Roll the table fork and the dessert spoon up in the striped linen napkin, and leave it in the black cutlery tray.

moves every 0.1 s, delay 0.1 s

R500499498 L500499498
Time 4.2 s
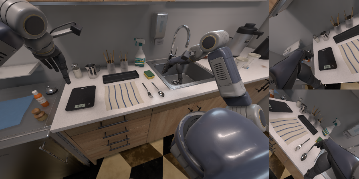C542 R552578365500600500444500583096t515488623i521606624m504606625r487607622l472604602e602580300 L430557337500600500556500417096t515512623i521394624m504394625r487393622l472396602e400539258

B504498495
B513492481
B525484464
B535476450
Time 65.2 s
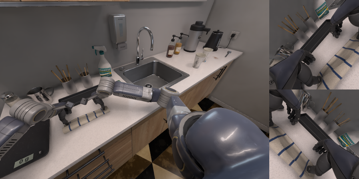C542 R447622350500600500427500569060t515509624i521584626m504585625r488583622l472586610e543590336 L409620327500600500532500405061t515491624i521416626m504415625r488418622l471415610e384585232

R500487501l500501500e497490504 L500487501
R501476499e497484506 L501477498501499500500
R506472495500502500500 L502476488500496500500
R512476490500505500500 L504482479500493500500e495491493
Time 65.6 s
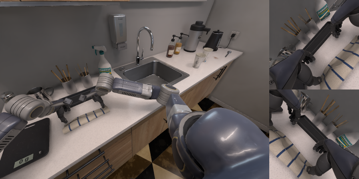C542 R447616350500600500427500569062t515508624i521585625m504586625r488586622l473588609e542586337 L409614327500600500533500405062t515492625i521415626m504415625r488414622l472412610e384583233

R517488487500507500500 L504492477500493500500
R518499487500507500500 L504501479500493500500
R512503492500505500500 L503503486
R506502496 L501501494500498500500
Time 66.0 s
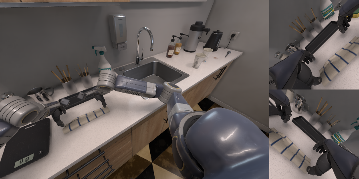C541 R453610346500600500434500575062t515508624i521585625m504586625r488586622l473588609e544585338 L410611319500600501542501409062t515492625i521415626m504415625r488414622l472412610e382582229

R502501498500501499500
hold
hold
hold
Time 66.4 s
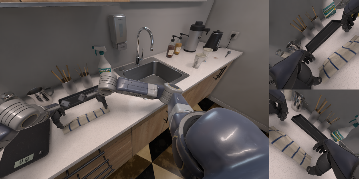C542 R454611345501600500436501577062t515508624i521585625m504586625r488586622l473588609e545585337 L411611317500600501544501410062t515492625i521415626m504415625r488414622l472412610e382582228

R496499486495500497500 L491498491
R492499471490501494500 L479496483
R487500459486501491500e466492503 L469495477e493500469
R485501454483501490500e461493501 L466495475e494499466
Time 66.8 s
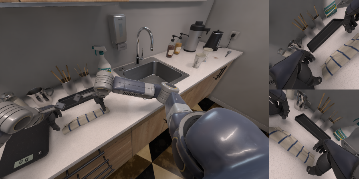C542 R453611338505600492437509577062t515508624i521585625m504586625r488586622l473588609e539584338 L406610313500600501544501410062t515492625i521415626m504415625r488414622l472412610e380583223

R487502459484502491500e464497497 L473496479
R490505470488501493500 L482497485
R493510488493500496500 L492498493
R494512504
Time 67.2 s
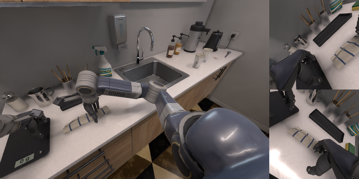C541 R448612321518594470441535573062t515508624i521585625m504586625r488586622l473588609e525583337 L394609305500600501544501410062t515492625i521415626m504415625r488414622l472412610e380583211

R493508512
R492503514500500500500
R492501514
R492503513
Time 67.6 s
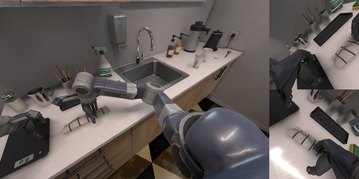C542 R444616324519593468442537572062t515508624i521585625m504586625r488586622l473588609e523584336 L393609305500600501544501410062t515492625i521415626m504415625r488414622l472412610e379583210

R492505513
R492506513
R493506513
R493505513e495496500
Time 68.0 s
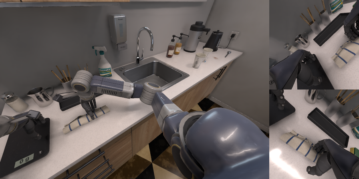C541 R440618331519593468442537572062t515508624i521585625m504586625r488586622l473588609e521584336 L394609305500600501544501410062t515492625i521415626m504415625r488414622l472412610e379583210

R492503513
R492500513 L502499500
R493492511 L508500504
R497483508501500501500 L515501509
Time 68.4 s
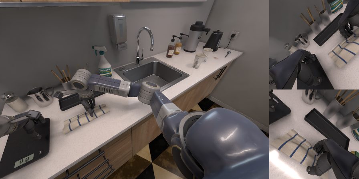C541 R436620337519593468442537572062t515508624i521585625m504586625r488586622l473588609e518582336 L394609305500600501544501410062t515492625i521415626m504415625r488414622l472412610e379583210

R507478507504500503500 L523502514499501500500
R518478506508500505500 L528502516
R533486507514499509500e542503508 L529502516e503495527
R545495507519498512500 L526502515
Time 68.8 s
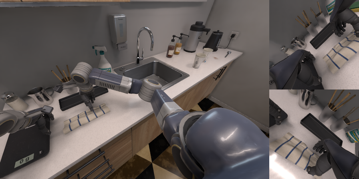C541 R438612340516595474440530574062t515508624i521585625m504586625r488586622l473588609e521579337 L403610310500600500543500410062t515492625i521415626m504415625r488414622l472412610e380583219

R541499504517499510500 L520502511
R528500502512499507500 L514501507
R514500500506499504500 L506501503
R505500499502499501500 L501500501
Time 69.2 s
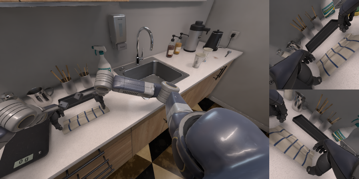C542 R454610344500600499436501577062t515508624i521585625m504586625r488586622l473588609e544585337 L411610316500600500543500410062t515492625i521415626m504415625r488414622l472412610e381581228

R501500499501500500500 L500500500500500500500
hold
R501499499
hold
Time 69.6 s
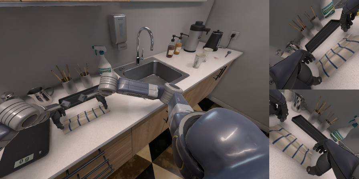C542 R455611344499600500436499577062t515508624i521585625m504586625r488586622l473588609e545586337 L412611316500600499543500410062t515492625i521415626m504415625r488414622l472412610e382581229

R501500499 L500500498
R501508499 L500508498
R501517499 L501517498
R500521499e504509496 L501520498
R501521499 L501521498
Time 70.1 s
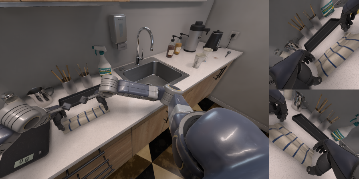C541 R455614344500600500436500577062t515508624i521585625m504586625r488586622l473588609e546588336 L412615316500600499543500410062t515492625i521415626m504415625r488414622l472412610e382584228

R501520499 L501520498
R501518498 L502518498e501507496
R501511499 L501511498
L500503499
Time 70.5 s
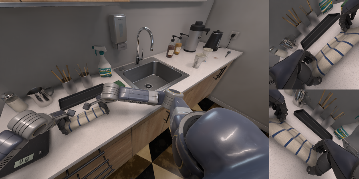C541 R455623344500600500436500577062t515508624i521585625m504586625r488586622l473588609e548592334 L412624315500600500543500410062t515492625i521415626m504415625r488414622l472412610e383588225

hold
Rm500500501
Rt500504500i500496500m500497501r500497500l500497500 Lt500497500i500503500m500503501r500503500l500502500
Rt500506500i500494500m500495500r500495500l500496500 L500502499t500495500i500505500m500505501r500505500l500503500
R500501499m500495500r500495500l500496500 Lm500505500r500505500l500503500
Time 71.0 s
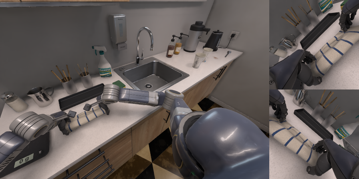C541 R455624344499600501436499577061t515509624i521585625m504585625r488585622l473587609e548593334 L412624316500600500543500410061t515492625i521415625m504415625r488415622l472413610e383588225

Rt500505500i500495500m500495500r500495500l500496500 L501503498t500496500i500505500m500505500r500505500l500503500
Ri500495500m500496500r500495500l500496500 Lt500496500i500505500m500505500r500505500l500503500
Rt500504500i500495500m500496500r500495500l500496500 L501504499t500496500m500505500r500505500l500503500
R500502499t500504500i500496500m500496500r500495500l500496500 L500504499t500496500i500505500m500505500r500505500l500503499
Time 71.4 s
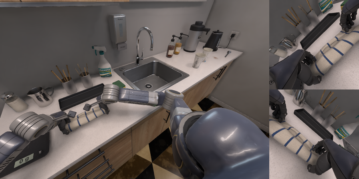C541 R455624344499600501436499577048t515515624i521577625m504579625r488578622l473580609e548593334 L412624316500600500543500410052t515489625i521421626m504422625r488422622l472418610e383589225

Rt500504500i500496500m500496500r500495500l500496500 Li500505500m500505500r500505500l500503499
Rt500504500i500496500m500496500r500495500l500496500 Lt500495500i500505500m500505500r500505500l500504500
Rt501505500i500496500m500496500r500495500l500496500 Lt500495500i500505500m500505500r500505500l500506500
Ri500496500m500496501r500495500l500496500 Lt500495500i501506500m500505500r500505500l500506500
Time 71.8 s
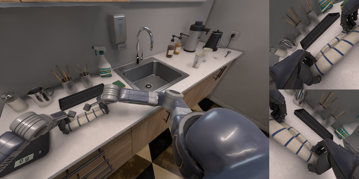C541 R455624344499600500436499577043t514516624i521573625m504575625r488572622l473576609e548593334 L412624316500600500543501410047t515488625i520424626m504427625r488428622l472421609e383589225

Rt501505500i500496500m500496501r500495500l500496500 Lt500494500m500505500r500505500l500505500
Rt500506500i500496500m500496500r500495500l500496500 Lt500494500i500506500m500505500r500505500l500505500
Rt500506500i500496500m500495500r500495500l500495500 Lt500493500i500506500m500505500r500505500l500505500
Rt500506500i500496500m500495500r500495500l500495500 Lt500493500i500506500m500505500r500505500l500505500
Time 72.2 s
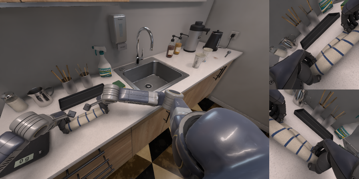C541 R454624344499600500436499577035t515519625i521569625m504570625r488566622l473571609e548593334 L412624316500600500543500410039t515485625i521429626m504433625r488434622l472429609e383589225

R500502500t500507499i500496500m500496500r500495500l500495500 L500503499t500492499i500506499m500505500r500505500l500505500
Rt500507499i500496500m500496500r500495500l500495500 L500504499t500491499i500506499m500505500r500505500l500505500
Rt500507499i500496500m500496500r500495500l500494500 Lt500492500i500506500m500505500r500505500l501505500
Rt500505500i500496500m499496500r500495500l500494500 Lm500505500r500506500l501505500
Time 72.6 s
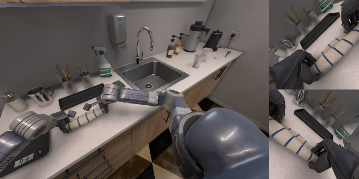C541 R454624344499600500436499577024t515525624i521564625m505564625r488559622l473565610e548593334 L412624316500600500543500410028t515481625i521435625m504439625r488440622l472435609e383589226

Ri500495500m499496500r500495500l500494500 L500503499t501492499i500504500m500505500r500506500l500505500
R501502499t500504500i500495500m500496500r500495500l500494500 Lt501489499i500505500m500505500r500506500l500505500
Rt500505500i500495500m500496500r500495500l500494500 Li500505500m500505500r500506500l500505500
R501503499t500505500i500495500m500496500r500494500l500494500 Lt500493500i500505500m500505500r500506500l500505500
